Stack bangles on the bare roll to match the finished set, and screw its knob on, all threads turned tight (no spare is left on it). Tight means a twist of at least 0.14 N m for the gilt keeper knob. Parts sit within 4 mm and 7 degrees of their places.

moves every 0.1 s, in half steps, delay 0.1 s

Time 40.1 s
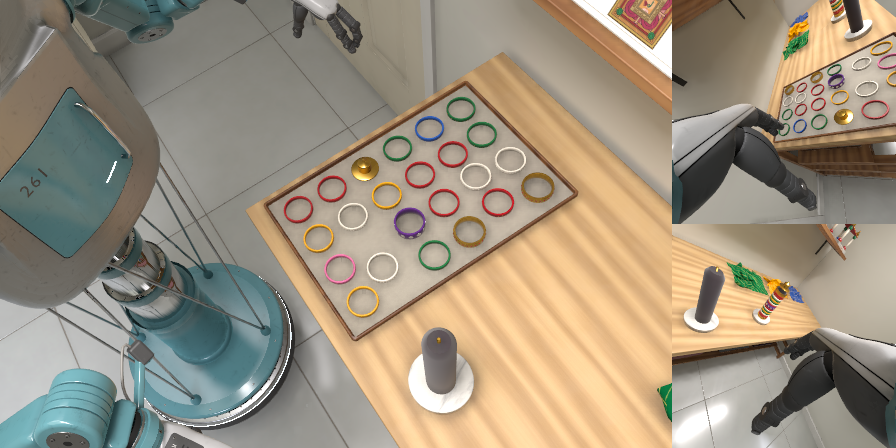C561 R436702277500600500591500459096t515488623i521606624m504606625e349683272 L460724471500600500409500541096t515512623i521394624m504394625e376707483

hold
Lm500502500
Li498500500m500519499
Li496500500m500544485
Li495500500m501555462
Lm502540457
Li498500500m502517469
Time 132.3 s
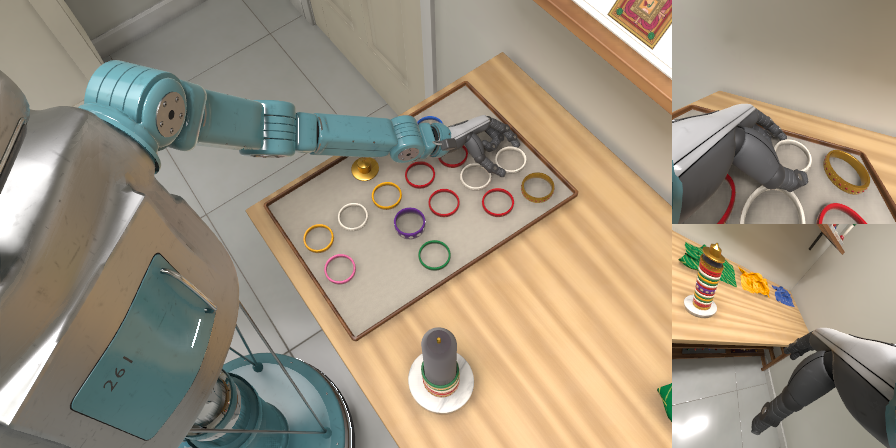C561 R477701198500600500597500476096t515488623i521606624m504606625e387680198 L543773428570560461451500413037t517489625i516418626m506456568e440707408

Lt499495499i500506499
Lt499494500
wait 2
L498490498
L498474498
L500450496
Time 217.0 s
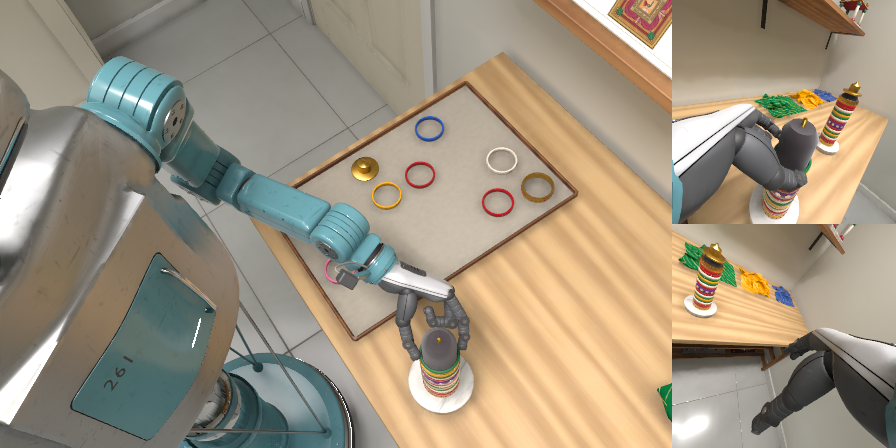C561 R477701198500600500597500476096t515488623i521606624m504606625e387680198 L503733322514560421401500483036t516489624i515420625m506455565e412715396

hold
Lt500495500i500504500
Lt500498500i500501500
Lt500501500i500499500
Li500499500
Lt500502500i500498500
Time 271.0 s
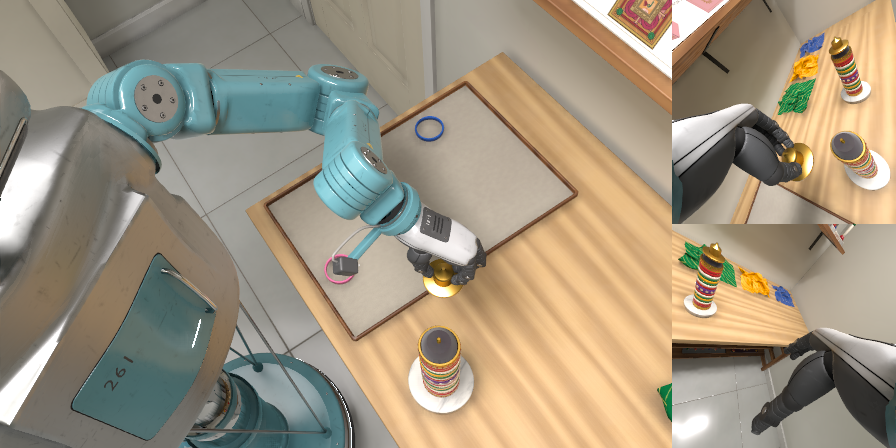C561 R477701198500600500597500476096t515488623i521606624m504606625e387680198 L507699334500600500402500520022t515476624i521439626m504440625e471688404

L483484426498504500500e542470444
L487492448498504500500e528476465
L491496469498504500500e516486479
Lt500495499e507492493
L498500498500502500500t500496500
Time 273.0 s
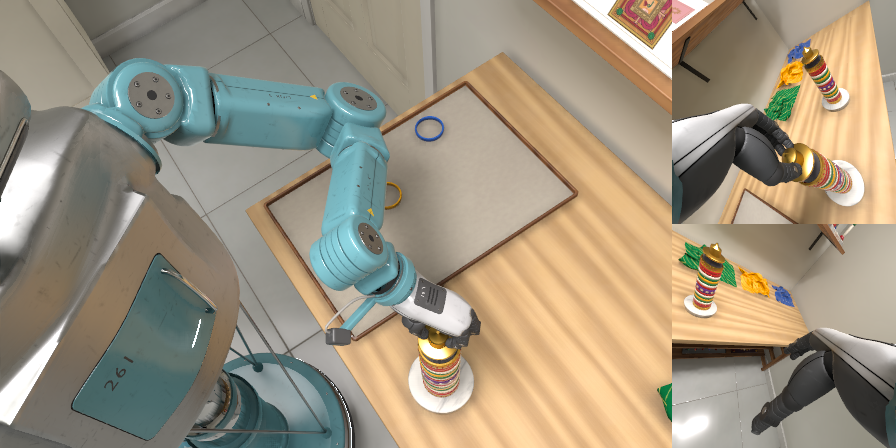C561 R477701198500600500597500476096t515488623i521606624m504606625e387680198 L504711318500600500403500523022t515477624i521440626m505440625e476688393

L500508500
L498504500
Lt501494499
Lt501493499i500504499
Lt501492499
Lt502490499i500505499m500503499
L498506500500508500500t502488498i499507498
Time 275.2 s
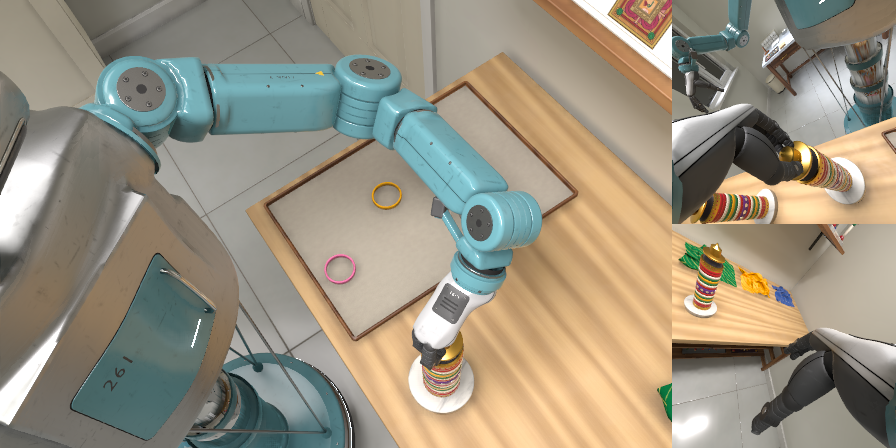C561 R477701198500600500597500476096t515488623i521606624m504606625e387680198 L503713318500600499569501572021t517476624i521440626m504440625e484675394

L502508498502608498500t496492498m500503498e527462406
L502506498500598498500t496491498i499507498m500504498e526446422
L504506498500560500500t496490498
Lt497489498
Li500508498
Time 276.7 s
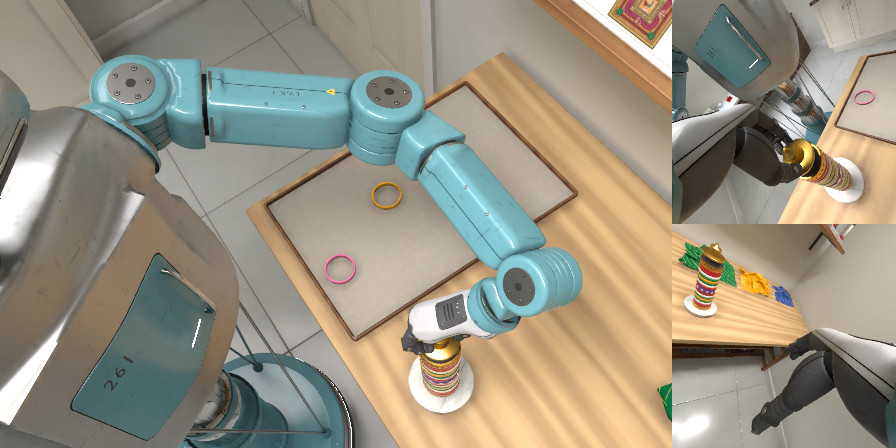C561 R477701198500600500597500476096t515488623i521606624m504606625e387680198 L504712319500600500599500512029t516478624i522433627m504436625e491663375

L502500500500406500500t499499500
L500500502498392502500t499497500i499497499
L500500502498388500500i500501500
L500498500500388500500
L500498500498390500500
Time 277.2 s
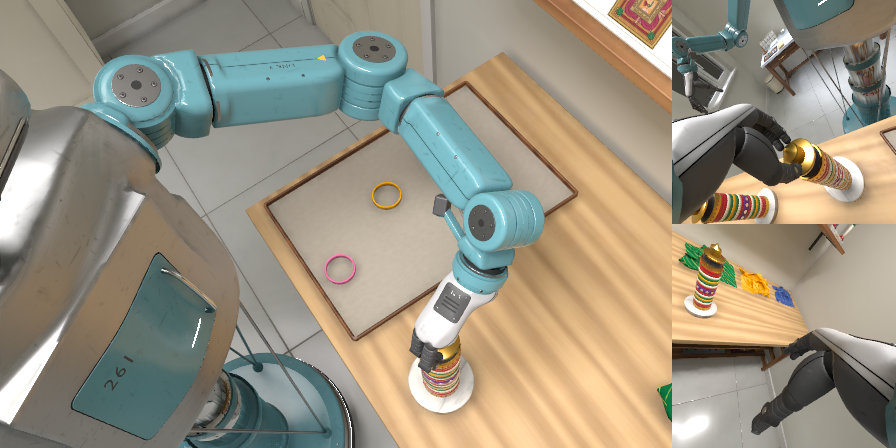C561 R477701198500600500597500476096t515488623i521606624m504606625e387680198 L504712319500600501555499584033t515477624i521429625m504430626e486666396

L500498500498398500500
L500500500498404500500e479484550
L498500500498406502500
L498500498498408502500
L498500498500404500500
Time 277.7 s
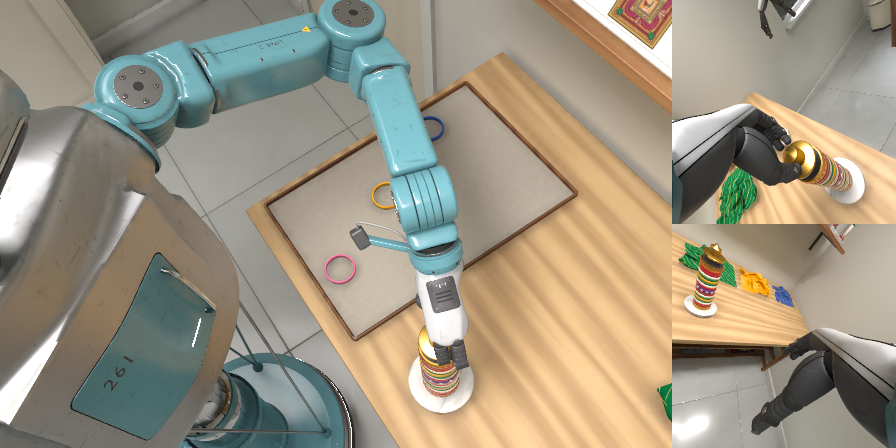C561 R477701198500600500597500476096t515488623i521606624m504606625e387680198 L504712319500600500469500595032t515477624i521430625m504430626e480664411

L500500498500396500500
L502498498500390500500
L504498498500386500500e522538422
L502500500500406498500
L502500500500448498500
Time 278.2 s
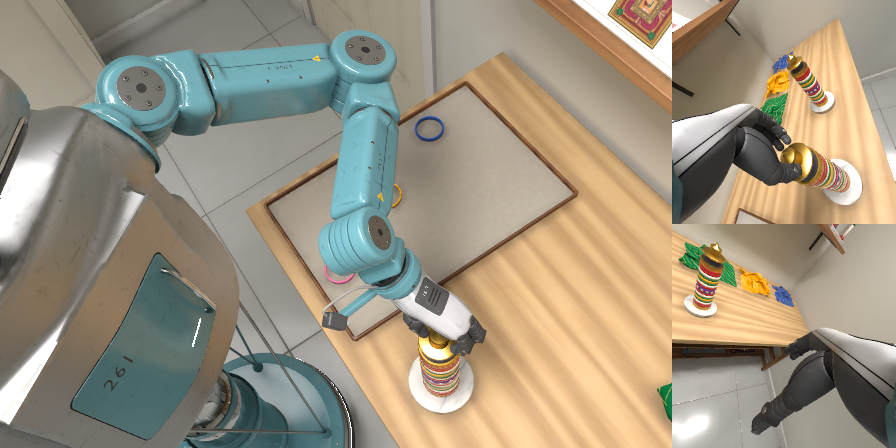C561 R477701198500600500597500476096t515488623i521606624m504606625e387680198 L504712318499600499405499531032t515477624i521430625m504430626e482672402

hold
hold
hold
L500500500
hold
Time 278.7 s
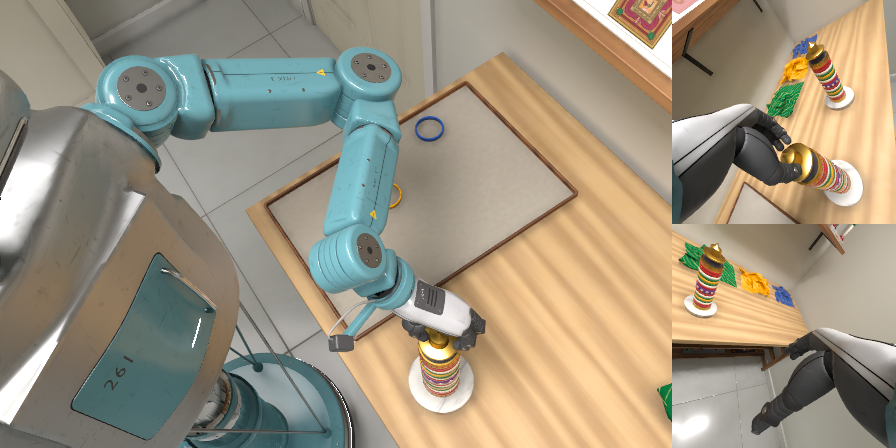C561 R477701198500600500597500476096t515488623i521606624m504606625e387680198 L504712318500600499402500518032t515477624i521430625m504430626e483674396

L498502502t500495500i500503501m500506500
L495506506500502500500
L495508508t501500500i500505500m500506500
L498504504502502500500t500499500m500501500
L498504500500506500500t500494499i500505499m500502499
L498506498500512500500t501484496i499509497m500504498
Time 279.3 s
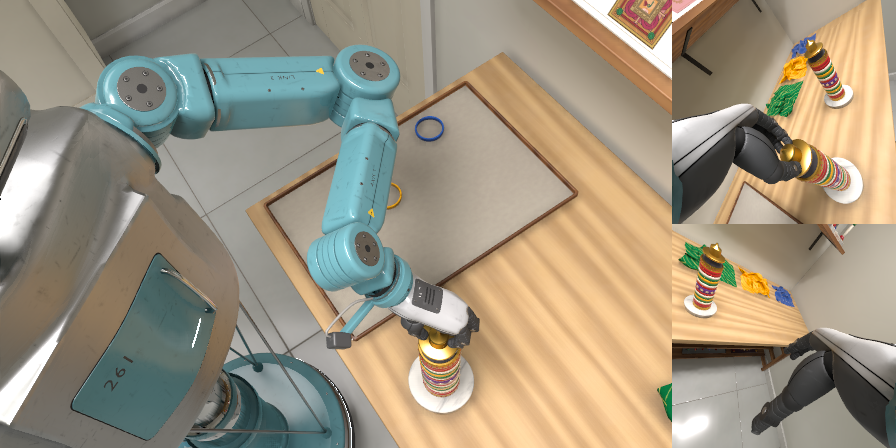C561 R477701198500600500597500476096t515488623i521606624m504606625e387680198 L503713319500600500402500519025t515475624i521434626m504436626e482674397

L498510500500522500500t502477493i499514495m501507497
L500512500500530500500t502480493
L500514502500548502500t502480494
L500514502502576502500m500507498
L500512502502596502500t502479493i500513496e486458559
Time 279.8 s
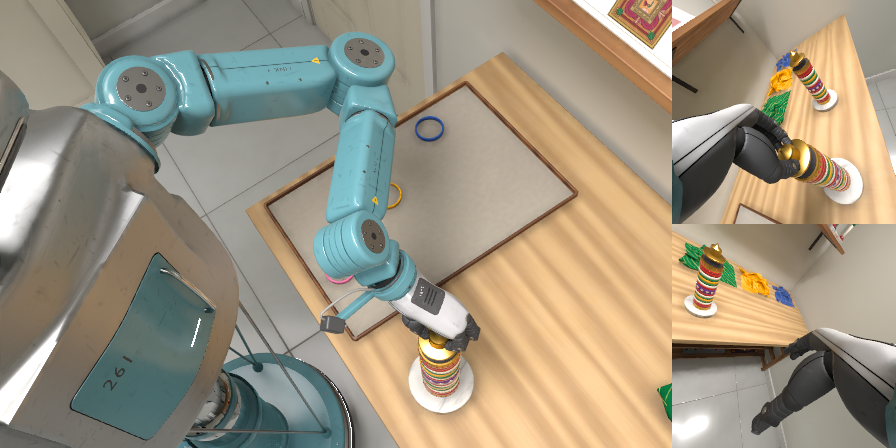C561 R477701198500600500597500476096t515488623i521606624m504606625e387680198 L503714319500600500409500541020t515471624i521436625m504437624e481672403

L500512502500602502500e489458547
L500512502500602502500t502480494m500506498e499460526
L500512500500598500500e508472505
L500512500500594500500t502481494i499512497
L500512500500594502500i499511497m501505498
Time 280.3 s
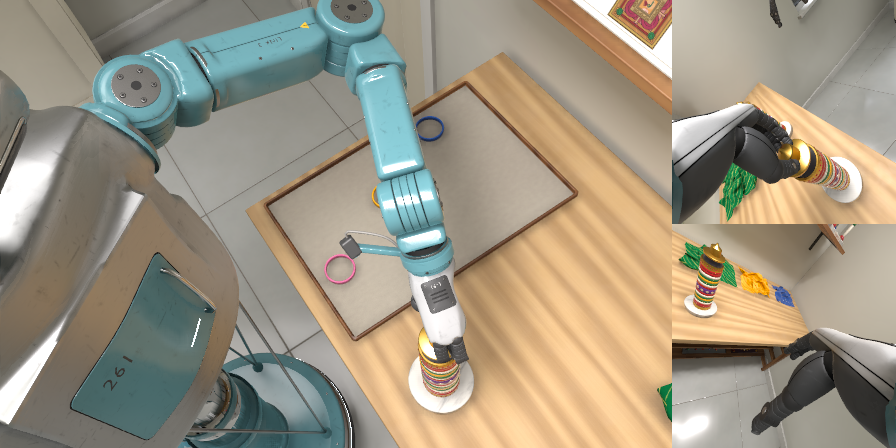C561 R477701198500600500597500476096t515488623i521606624m504606625e387680198 L503714319501600501481500598020t515471624i522436625m504437624e481661411

L500512500500596502500t501482495
L500512500500600502500m501505499
L500512500500604500500
L500512500500608500500t501483495i499511497
L500512500502608500500i499510497e528498400
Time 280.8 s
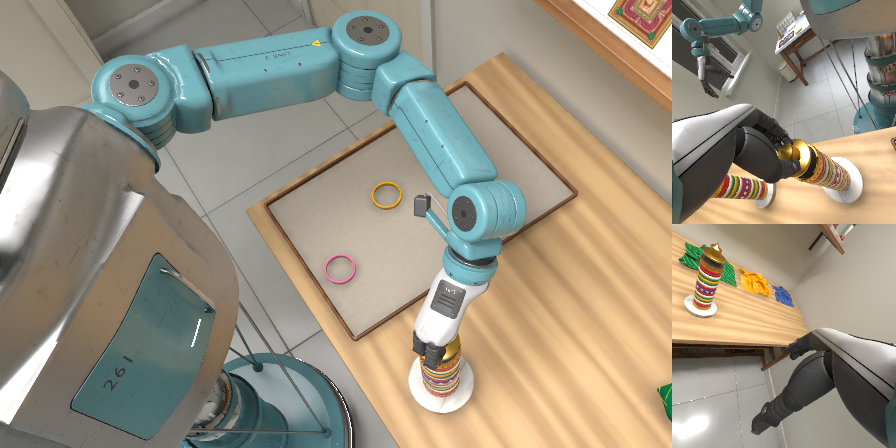C561 R477701198500600500597500476096t515488623i521606624m504606625e387680198 L503714319500600500556500583020t516471624i522436625m504437625e486663399

L500512498502608500500e524486396
L500512498502604500500t500484495m500504498e516486401
L498512500502574502500e507492430
hold
L500510500502508500500t500481495i499512497m500505499
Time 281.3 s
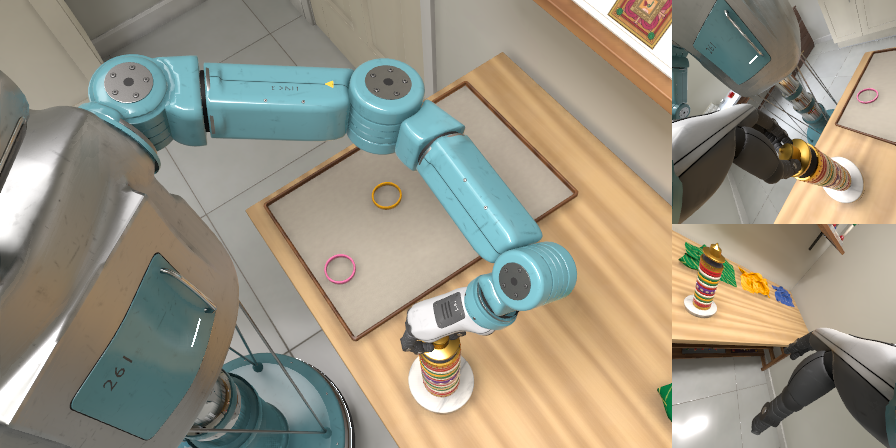C561 R477701198500600500597500476096t515488623i521606624m504606625e387680198 L503714319500600499599500510020t516472624i521436625m504437624e491661377

Lt500479494i499513496
hold
Lt500487497i500508498m500503499
L498506500500500500500t500498500i500501500m500501500
L498502500t500501500i500499500m500499500
L500498498t500501500i500498500m500498500
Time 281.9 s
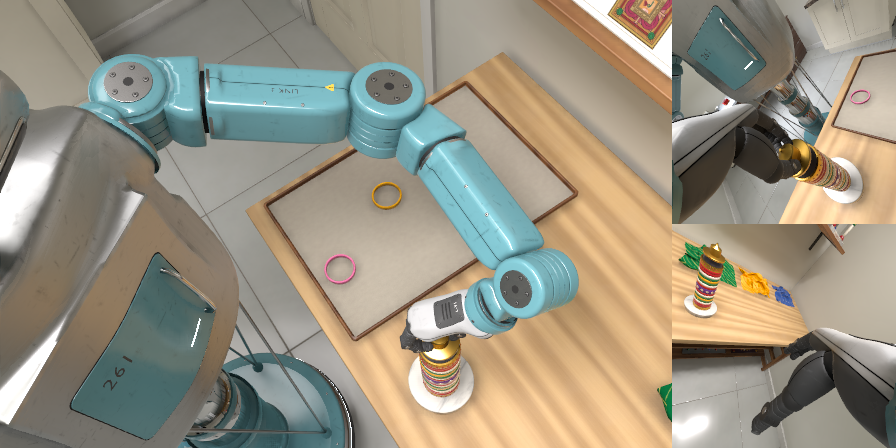C561 R477701198500600500597500476096t515488623i521606624m504606625e387680198 L503714319500600500600500507021t516472624i522436625m504437625e491660376

L500496498500496500500t500501500i500498500m500497500
L500496500500488500500t500502500i500497500m500497500
L500498502500470500500
L500500500500434500500
L500502500500402500500i500499500m500497500e487506589
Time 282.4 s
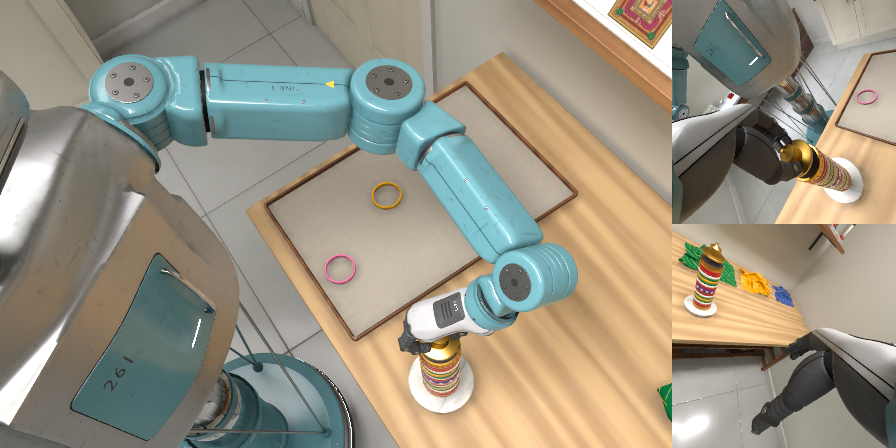C561 R477701198500600500597500476096t515488623i521606624m504606625e387680198 L503713319500600500599500517028t516475624i521432625m504433625e491661379

L500500502500390500500i500499500
L500500502500388500500t499501500m500497500
L500500500498388500500i500499500
L500500500498390500500
L498498500498398502500e474482564
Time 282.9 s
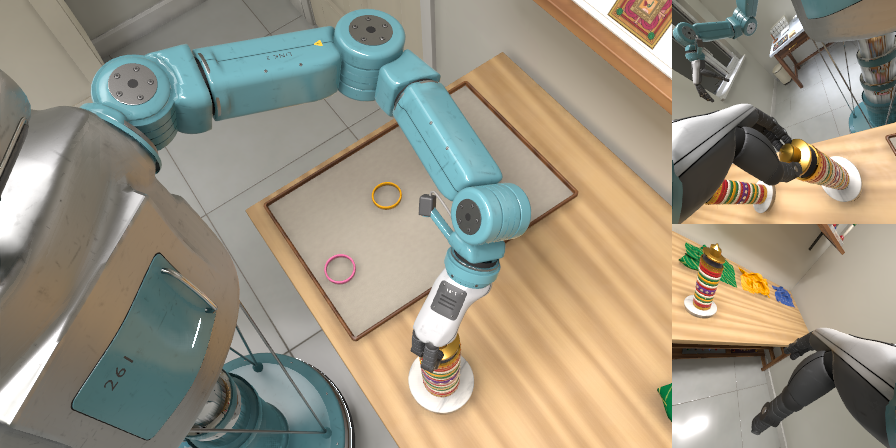C561 R477701198500600500597500476096t515488623i521606624m504606625e387680198 L503713319501600501535499594031t515476624i522430625m504430625e484661406

L498500500498406502500
L498500500498408500500
L498500500500410500500e489516511
L500500498500406500500
L502500498500398500500
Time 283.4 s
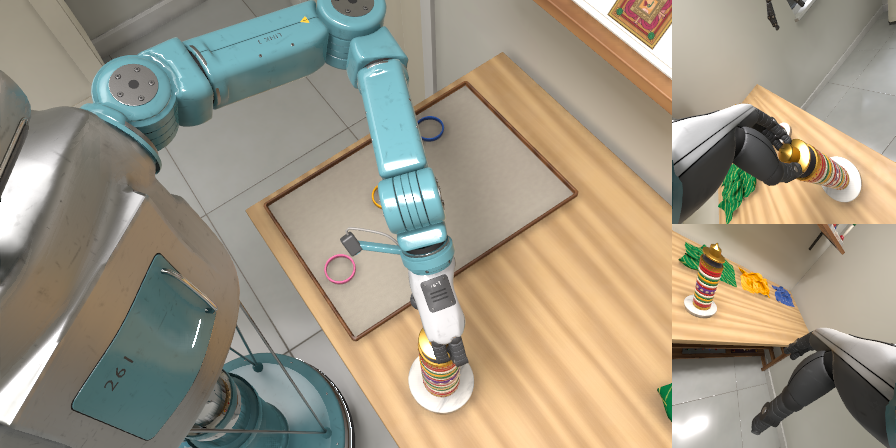C561 R477701198500600500597500476096t515488623i521606624m504606625e387680198 L503713320500600501461499592031t515476624i522430625m504430625e480660413

L502498498498390498500
L502498498498386498500
L502500500500406498500e521532426
L502500500500450500500
L502500500502484500500
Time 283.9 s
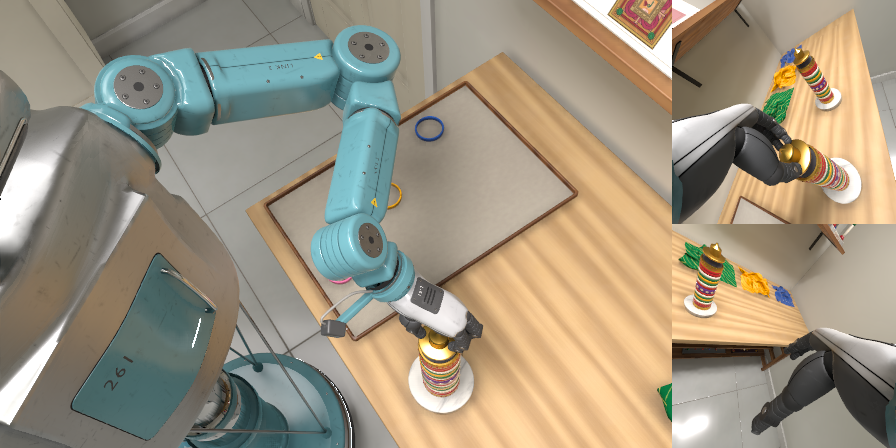C561 R477701198500600500597500476096t515488623i521606624m504606625e387680198 L503713319500600499402500520031t515476624i522430625m504430625e484670398

hold
hold
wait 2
L500502500
hold
L500502500
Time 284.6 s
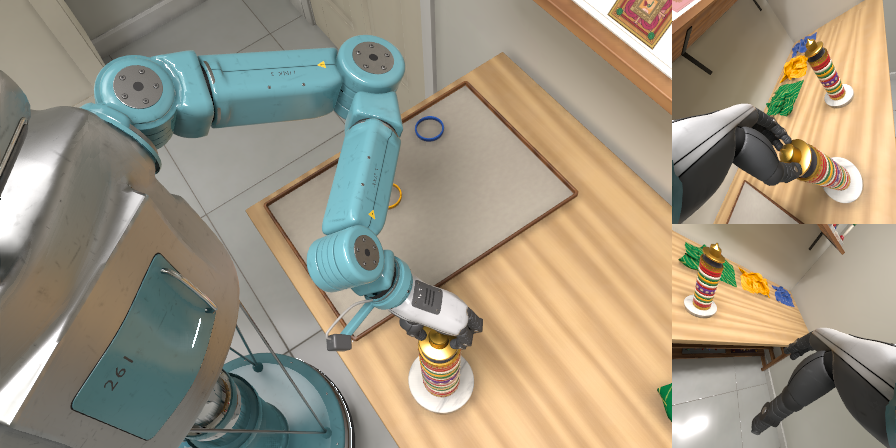C561 R477701198500600500597500476096t515488623i521606624m504606625e387680198 L503713319500600500402500518031t515476624i522430625m504430625e485670397

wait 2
Lt500495500i500505500m500504500
L500498500500502500500
Lt500495500i500505500m500504500
L500500500500504500500t500501500i499500500m500504500
L500504500500510500500t500497499i499503499m501500500
